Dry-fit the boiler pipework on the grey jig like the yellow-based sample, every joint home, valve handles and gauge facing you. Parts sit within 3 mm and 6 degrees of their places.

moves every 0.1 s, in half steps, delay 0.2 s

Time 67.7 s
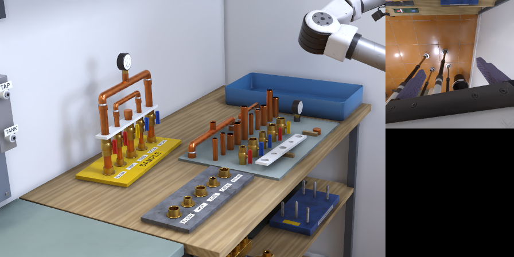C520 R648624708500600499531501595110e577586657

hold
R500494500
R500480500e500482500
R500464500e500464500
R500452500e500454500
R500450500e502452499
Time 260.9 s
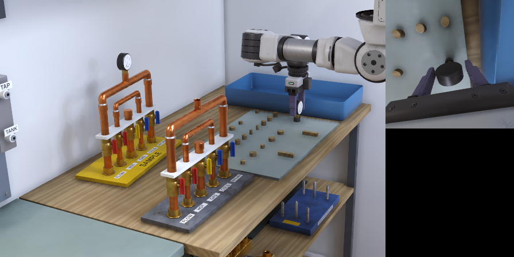C520 R581680769500600498550501587064e542602691

R500500500500500500460
R500498500500500500460
R500498500500500500460
R500500500500500500460
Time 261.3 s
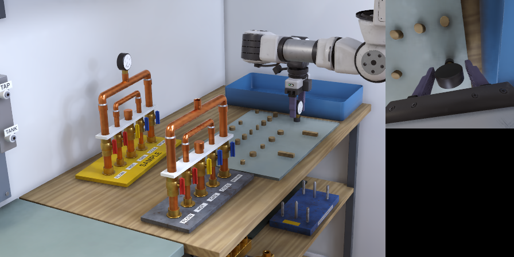C520 R581680769500600498550501586063e542602691

R500500500500500500490
R500500500500500500490
R500498500500500500490
R500482500
R499462496
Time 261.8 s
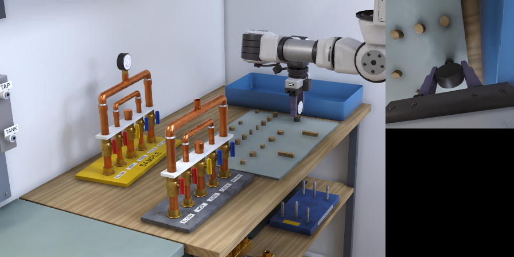C520 R581680769500600498550501586049e542602691

R490454482
R478454466
R467454444
R457452426
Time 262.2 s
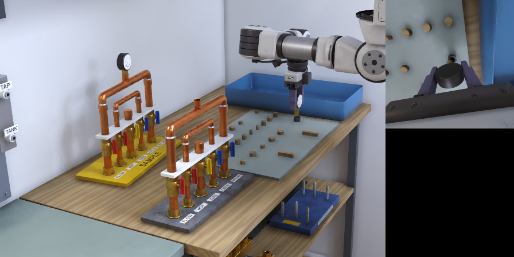C520 R578671765500600499550501586049e538597687

R451452417
R450452416
R449454414
R449454414
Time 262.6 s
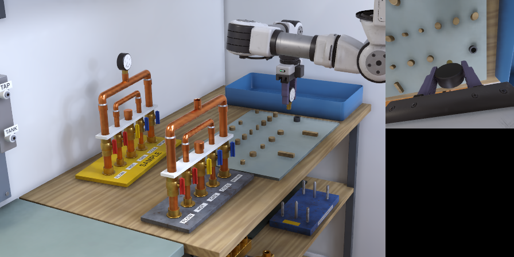C520 R569661749500600499550501586049e529589670

R449456414e475480405
R450456416
R449456417
R447456416
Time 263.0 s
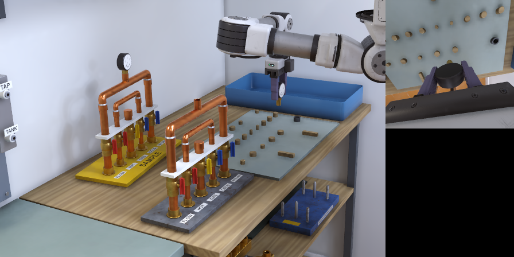C520 R557650728500600499550501586049e523584648

R450456416
R450454416
R450454416
R449456417
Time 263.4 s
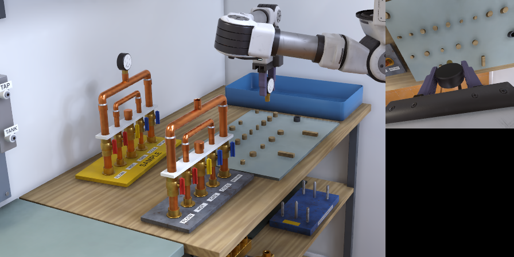C520 R548641712500600499550501586049e523580626

R449456417
R449456417
R449456417
R450456416
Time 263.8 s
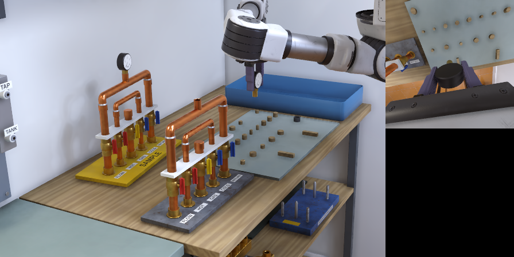C520 R537631694500600499550500586049e528577605

R449456417
R449454417
R449454417
R449456417e548478439
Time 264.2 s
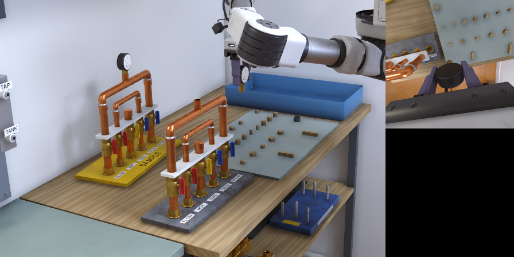C520 R525621673501600499550500586049e537576588

R449456417e555462444
R449454417e548474452
R447456416e539492460
R447460416e533498465
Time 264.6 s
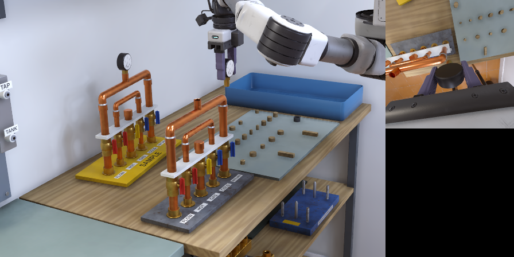C520 R516612657501600500551500586049e547572576

R448464413
R448472413
R454490423e533486477
R463510439e531482481
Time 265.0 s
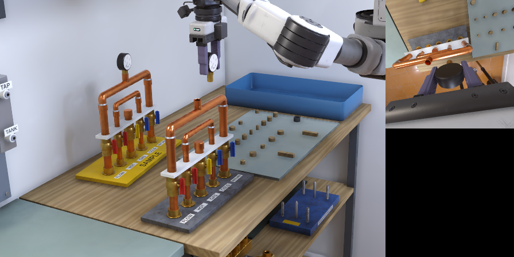C520 R505604638501600500551500586049e554572569

R475526463e518496487
R488534484
R496522495
R500508500
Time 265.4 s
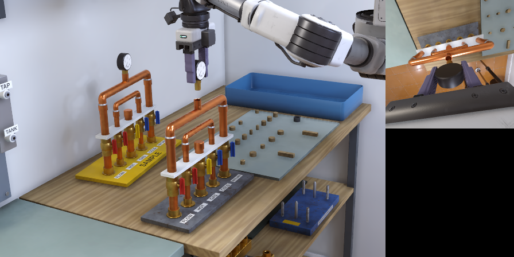C520 R499609629501600500550500586049e558571566

hold
hold
R500508500
R500516500
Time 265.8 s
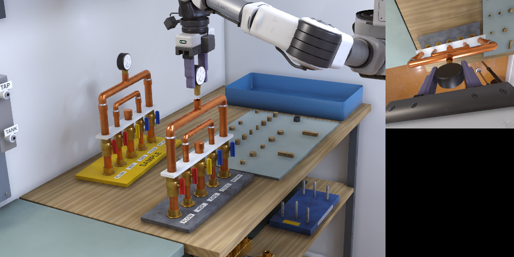C520 R499610629501600499550500586049e558572566

R500518500
R500514500502500499500
R500514500
R500516500
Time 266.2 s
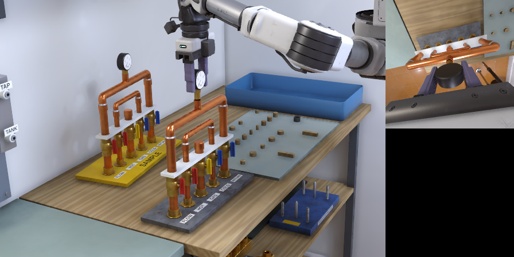C520 R499614629502600500550499586049e558574565

R500520500
R500520500
R500512500
hold
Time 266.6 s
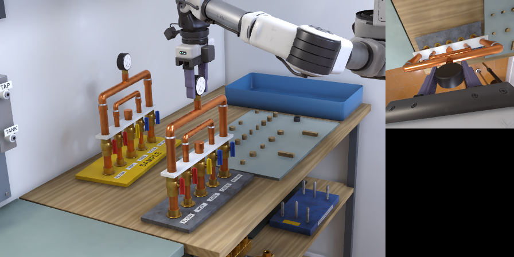C520 R499617629502600500550499586049e558576565

hold
R500506500499502498514
hold
R500506500500500500500
hold
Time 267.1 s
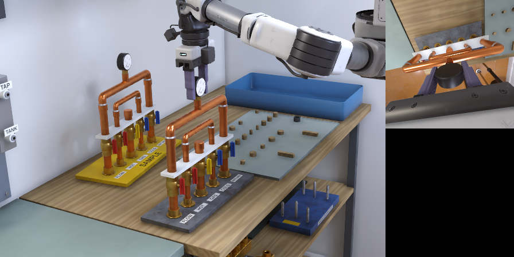C520 R499617629502600500551499586049e558576565

hold
hold
R501488502
R500468500
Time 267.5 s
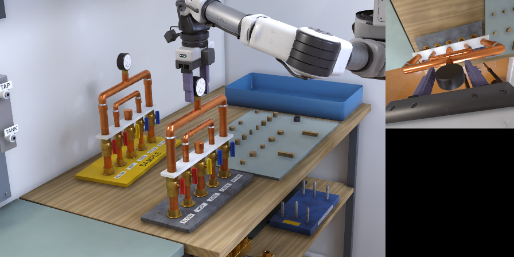C520 R499618629502600500551499586063e558576564

R502444499
R505426496
R515422492
R531428484
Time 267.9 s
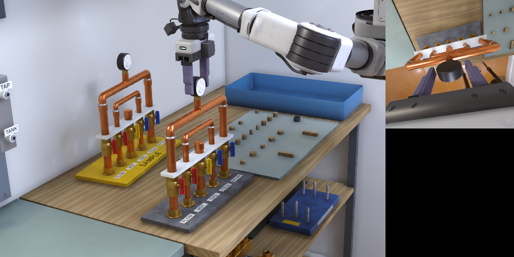C520 R500607629502600500551499586063e558571566

R549446471498500501540
R566474460498500501540e561490463
R578500453500500500540e573508452
R581516450502500499540e577520451
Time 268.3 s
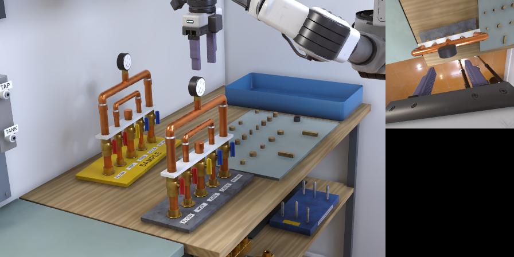C520 R507596625501600499551500586063e567566562

R571520456500500500540
R553516469500500500535
R532510482
R515506492
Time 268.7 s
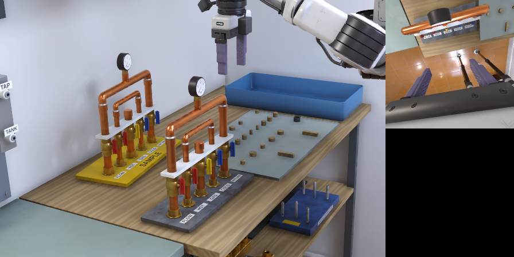C520 R523599615500600499551501586097e582571553

hold
hold
hold
hold
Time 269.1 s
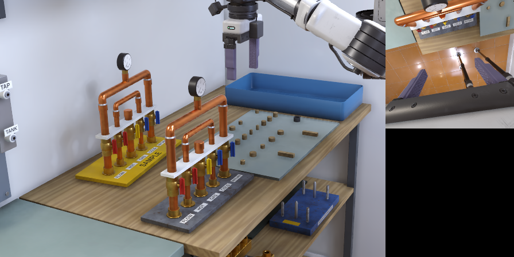C520 R526600614500600500551500586103e583572552

hold
hold
hold
hold
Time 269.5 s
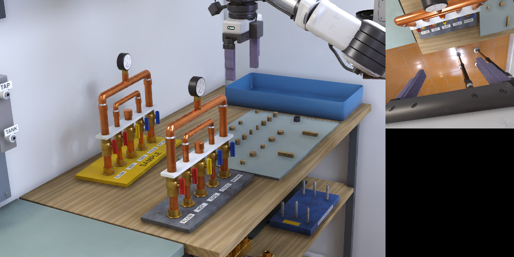C520 R526600614500600500551500586110e583572552

hold
hold
hold
hold
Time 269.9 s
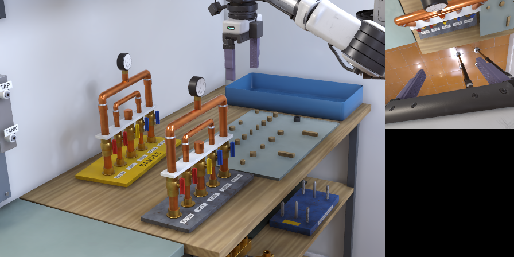C520 R526600614500600500551500586110e583572552

hold
hold
hold
hold
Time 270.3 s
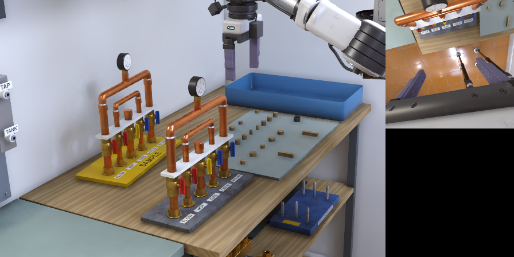C520 R526600614500600500551500586110e583572552

done
